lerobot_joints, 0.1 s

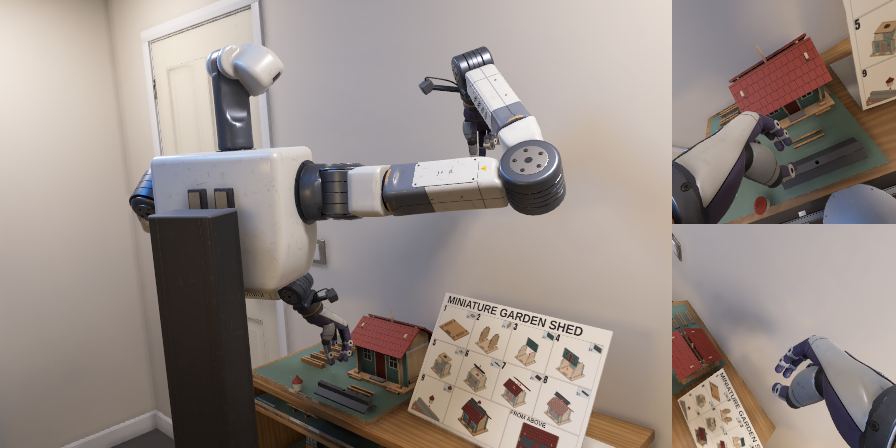R joints 86 96 -40 121 98 -96 27, 363 -424 589, 0 0 -100, 100 0 0, 14, tips 15 32 124, 23 61 126, 6 61 125, -10 40 66, -21 39 59. L joints 42 20 -94 115 12 -78 83, 322 -70 110, -16 -11 -98, -93 34 12, 25, tips 15 -27 125, 24 -67 125, 6 -67 125, -10 -40 66, -21 -39 59. Torso joints 921. Base. Camera -943 -630 668, 91 39 -15, 38 -92 -7
{"right_j1.pos": 86.1, "right_j2.pos": 96.2, "right_j3.pos": -39.7, "right_j4.pos": 120.6, "right_j5.pos": 98.5, "right_j6.pos": -96.1, "right_j7.pos": 27.0, "right_grip.pos": 15, "right_thumb_x.pos": 15.0, "right_thumb_y.pos": 32.3, "right_thumb_z.pos": 124.4, "right_index_x.pos": 23.3, "right_index_y.pos": 61.4, "right_index_z.pos": 125.6, "right_middle_x.pos": 6.0, "right_middle_y.pos": 61.3, "right_middle_z.pos": 125.4, "right_ring_x.pos": -10.2, "right_ring_y.pos": 40.3, "right_ring_z.pos": 65.5, "right_little_x.pos": -21.3, "right_little_y.pos": 39.2, "right_little_z.pos": 59.4, "left_j1.pos": 41.7, "left_j2.pos": 19.6, "left_j3.pos": -94.2, "left_j4.pos": 115.4, "left_j5.pos": 12.0, "left_j6.pos": -77.7, "left_j7.pos": 82.9, "left_grip.pos": 26, "left_thumb_x.pos": 14.8, "left_thumb_y.pos": -26.6, "left_thumb_z.pos": 124.7, "left_index_x.pos": 24.0, "left_index_y.pos": -66.6, "left_index_z.pos": 125.2, "left_middle_x.pos": 6.2, "left_middle_y.pos": -66.9, "left_middle_z.pos": 125.4, "left_ring_x.pos": -9.6, "left_ring_y.pos": -40.1, "left_ring_z.pos": 65.5, "left_little_x.pos": -21.4, "left_little_y.pos": -39.1, "left_little_z.pos": 59.4, "t1.pos": 920.8, "forward.pos": 0.0, "left.pos": 0.0, "turn_left.pos": 0.0}

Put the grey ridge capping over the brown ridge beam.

{"right_j1.pos": 86.1, "right_j2.pos": 96.0, "right_j3.pos": -39.6, "right_j4.pos": 120.7, "right_j5.pos": 98.4, "right_j6.pos": -96.3, "right_j7.pos": 27.2, "right_grip.pos": 15, "right_thumb_x.pos": 15.2, "right_thumb_y.pos": 32.1, "right_thumb_z.pos": 124.5, "right_index_x.pos": 23.3, "right_index_y.pos": 62.1, "right_index_z.pos": 125.7, "right_middle_x.pos": 6.0, "right_middle_y.pos": 61.9, "right_middle_z.pos": 125.3, "right_ring_x.pos": -10.3, "right_ring_y.pos": 40.3, "right_ring_z.pos": 65.3, "right_little_x.pos": -21.6, "right_little_y.pos": 39.2, "right_little_z.pos": 58.7, "left_j1.pos": 38.9, "left_j2.pos": 12.6, "left_j3.pos": -101.9, "left_j4.pos": 111.0, "left_j5.pos": -0.2, "left_j6.pos": -83.7, "left_j7.pos": 83.7, "left_grip.pos": 26, "left_thumb_x.pos": 14.9, "left_thumb_y.pos": -26.5, "left_thumb_z.pos": 124.7, "left_index_x.pos": 23.9, "left_index_y.pos": -66.8, "left_index_z.pos": 126.0, "left_middle_x.pos": 6.1, "left_middle_y.pos": -67.0, "left_middle_z.pos": 125.3, "left_ring_x.pos": -9.6, "left_ring_y.pos": -40.1, "left_ring_z.pos": 65.7, "left_little_x.pos": -21.4, "left_little_y.pos": -38.7, "left_little_z.pos": 59.0, "t1.pos": 920.1, "forward.pos": 0.0, "left.pos": 0.0, "turn_left.pos": 0.0}
